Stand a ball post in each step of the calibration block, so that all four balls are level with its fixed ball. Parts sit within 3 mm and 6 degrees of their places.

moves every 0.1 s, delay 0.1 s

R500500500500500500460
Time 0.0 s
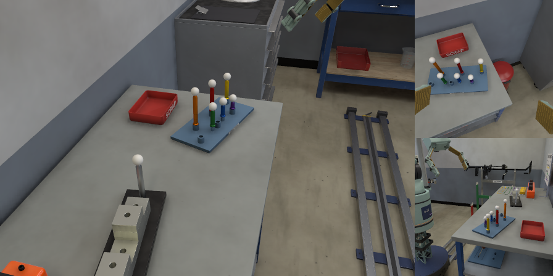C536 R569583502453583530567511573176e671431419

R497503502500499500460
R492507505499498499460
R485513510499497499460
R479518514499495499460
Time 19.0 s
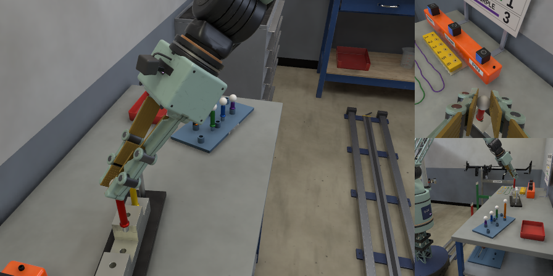C536 R461611369445577469452501588022e590461400

R494513502
hold
hold
hold
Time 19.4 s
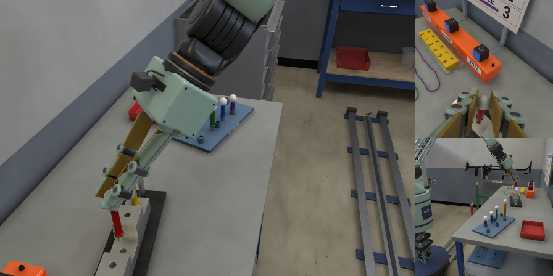C536 R460614369444577469453500588022e587463400

R500509501
R500517501
R499520501
R500517500
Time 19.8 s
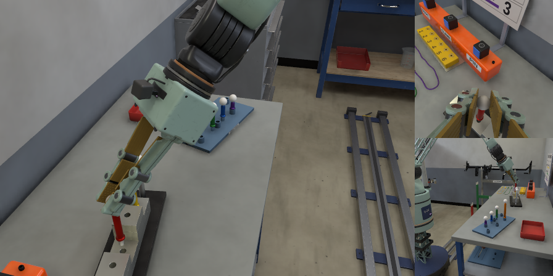C536 R460619369444577469453500588022e585464400

R501515500
R500515500
R500512500
R500510500
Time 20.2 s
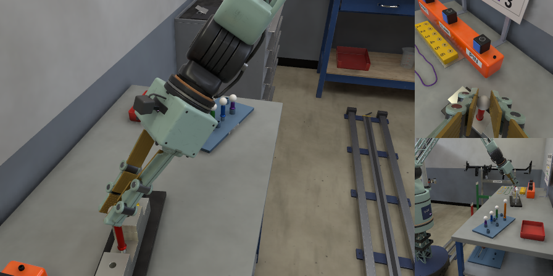C536 R460626369444577469452501588022e580468400

R500507500501500500500
hold
hold
hold
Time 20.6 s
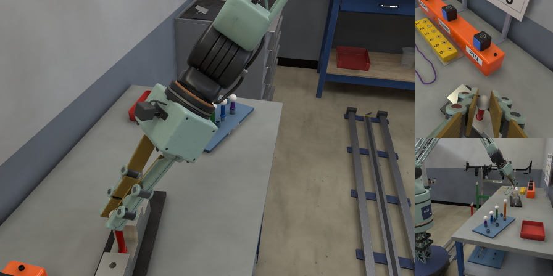C536 R460627369444577469452500588022e579469399

R500500501500500500520
hold
hold
hold
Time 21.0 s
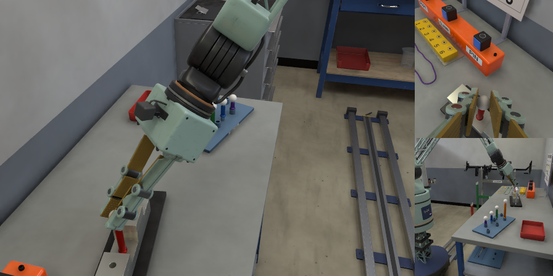C536 R460627369444577469452500588022e579469400

hold
R500500500
hold
hold
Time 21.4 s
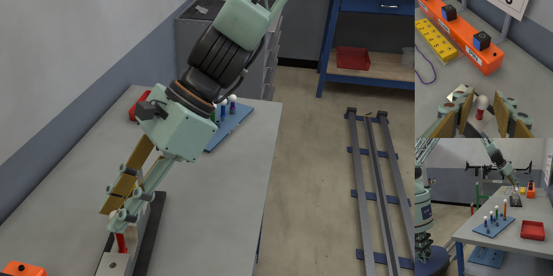C536 R460627370444577469452500588043e579469400

hold
hold
R502493501
R505485504
R510477510500501500500
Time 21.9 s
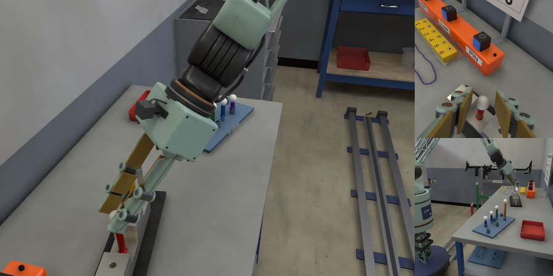C536 R461625370444577470452500588043e582467400

R514477518500502500500
R520482530500503500500
R524487541500504500500
R526493548500505499500
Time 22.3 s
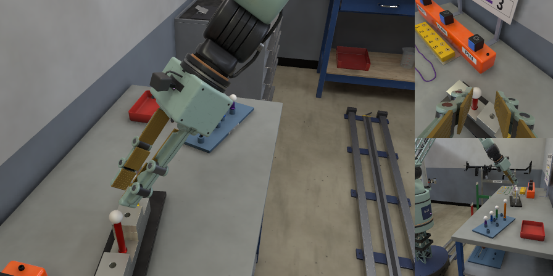C536 R467617379442576472456500590043e589462403

R526497550500506499500
R526501551500507499500
R525502551500508499500
R526503551501508499500
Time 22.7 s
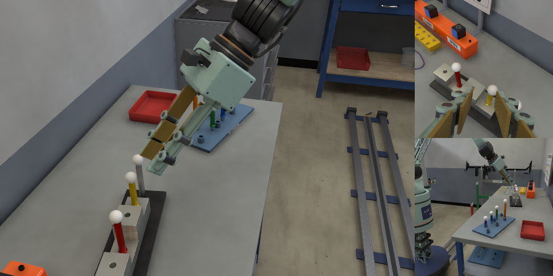C536 R479616402439576477465501594043e598455415

R525504551501509499500
R525505552501509499500
R524505552501509499500
R524506551501509499500
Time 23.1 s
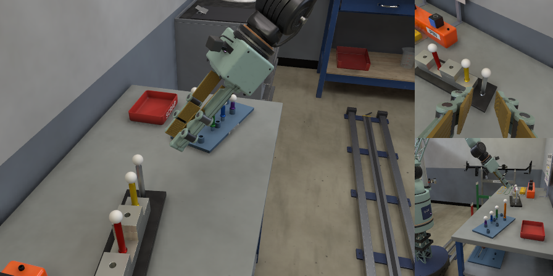C536 R489617423437576484476501597043e604453423

R525506551501510498500
R524506552501510498500
R524506552501510499500
R524506552502510499500
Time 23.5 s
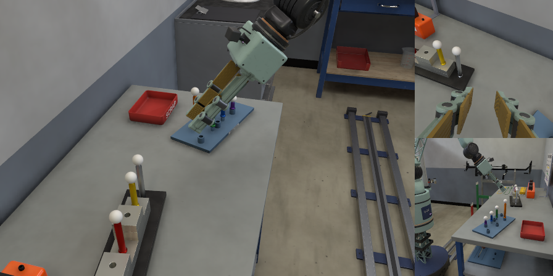C536 R500619443436576492489501599043e608451432

R524507552502510499500
R523506553501510499500
R523507553501509499500
R523507553501508499500
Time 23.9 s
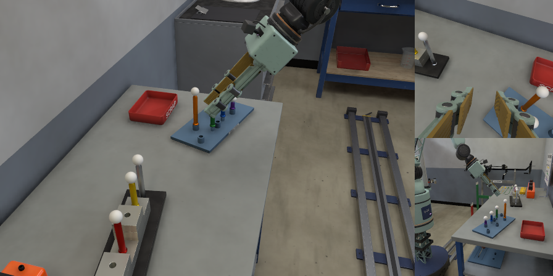C536 R510622464435576500501501600043e612452442

R523507552502508499500
R522508553501508499500
R521509552501508499500
R519509550501506499500
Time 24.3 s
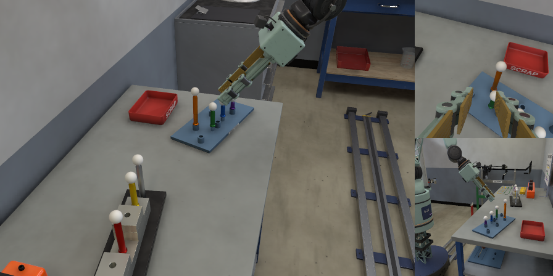C536 R518624483436576505509501600043e614453450

R516510544502505499500
R510510533
R504509521
R501505510501502499500
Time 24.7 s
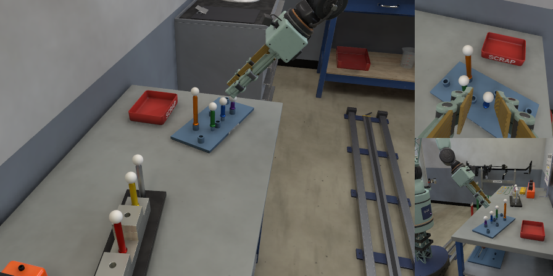C536 R524629499436577508514501599043e616456462

hold
R500500500501501500500
hold
hold
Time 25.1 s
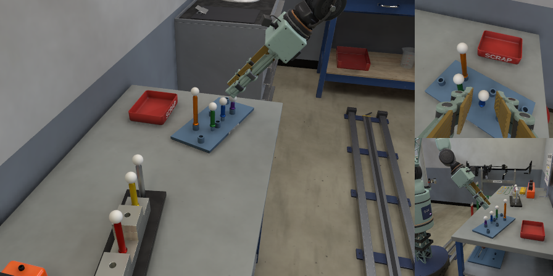C536 R525629500437577510515500599043e615457462

R496505500
R493510501
R488517502
R486520502
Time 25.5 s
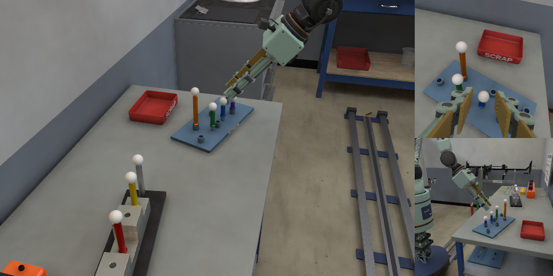C536 R522633500437577510515500599043e612459464

R487520503
R489517503
R492512501
R493510501
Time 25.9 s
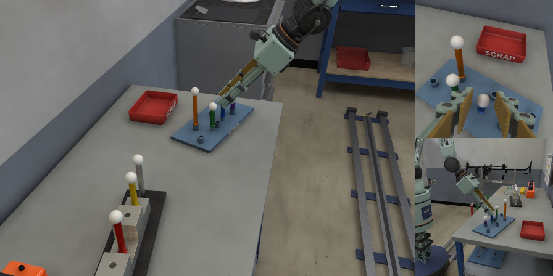C536 R517640501437577510515500599043e605465467

R496506500
hold
hold
hold
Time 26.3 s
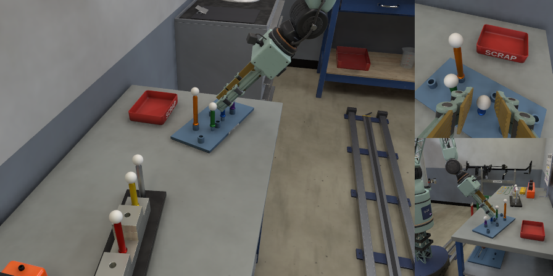C536 R516642501437577510515500599043e603466468

R500500501500500500460
R500500500500500500460
R500500500500500500460
R500500500500500500464
hold
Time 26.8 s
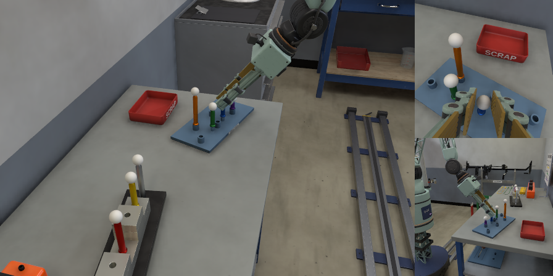C536 R516642501437577510515500599024e603466468

hold
hold
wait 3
R500492500
R499484500
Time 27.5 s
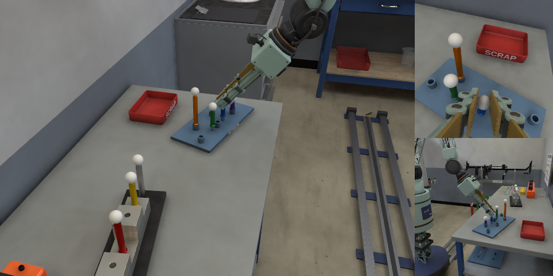C536 R516641502437577510515500599022e604466468

R500473499500499500500
R499465498500497500500
R498456493500495499500
R495452487500493500500
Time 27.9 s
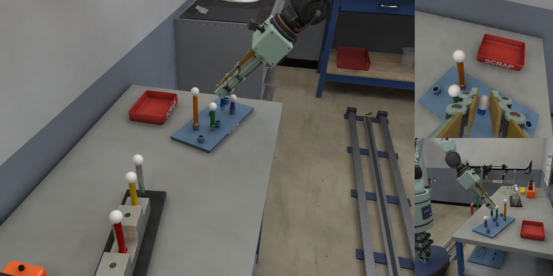C536 R516627500436577508512500599022e613457461

R489455477499491500500
R485459468499489500500
R481470459499488500500
R478481453499488501500
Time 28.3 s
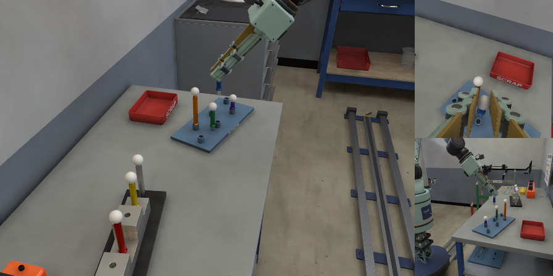C536 R510611488437578500499499600022e621450450

R477489449499487501500
R477493448499486501500
R477494448498485501500
R476495448498485501500
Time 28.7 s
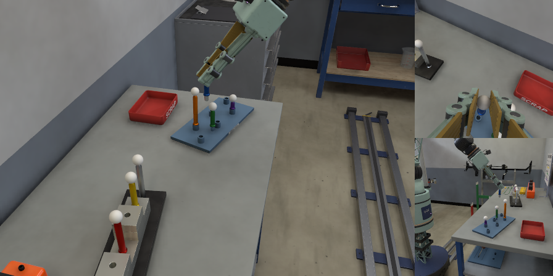C536 R500607468438577489481499598022e618449442

R477495448498484501500
R477494447499484501500
R476495447498484500500
R476494448498485501500
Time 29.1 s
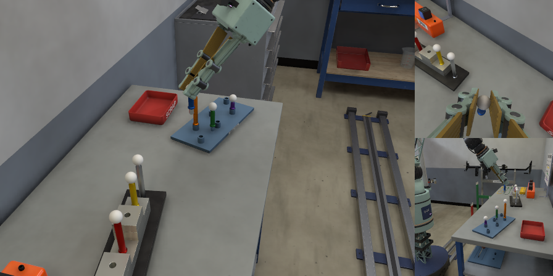C536 R490605447442578476461499592022e612451437

R477494448498485501500
R477494448498484501500
R477495448499485501500
R476495448498485501500
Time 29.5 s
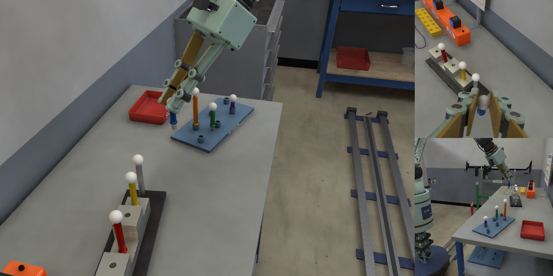C536 R482602429448578465445500583022e607453433

R477494447498486501500
R476495448498487501500
R477495448498488501500
R477497448498488502500
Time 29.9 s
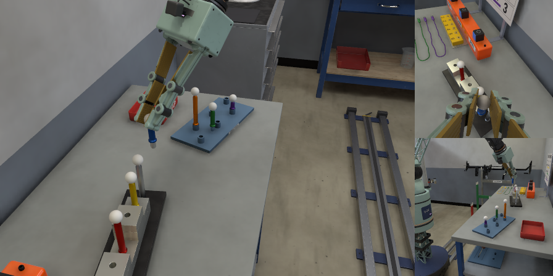C536 R471600405456578455429500570022e596458424

R477505449498489502500
R478514452498491502500
R483526463498493501500
R489534475498494501500
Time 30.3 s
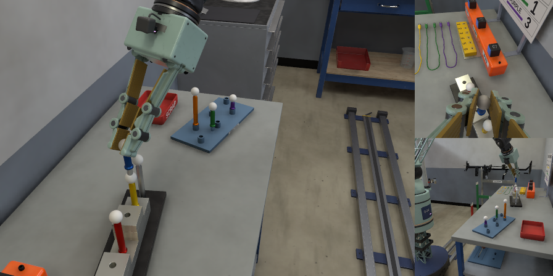C536 R462605386463578450420501560022e585465418

R494531488
R498524496
R501513500500500501500
hold
